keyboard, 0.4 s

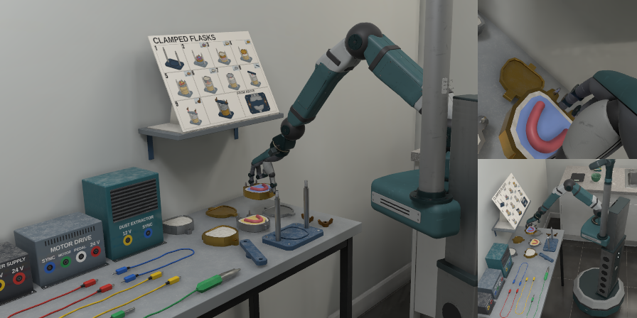R 57 514 1727, -3 100 -1, -71 -1 71, 57, tips 14 -2 125, 16 95 126, 6 45 63. Base. Camera 615, -1 23 97, 100 4 0

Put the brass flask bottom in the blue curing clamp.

> d28 r31 s84 q4 x15 thumb 0 -2 0
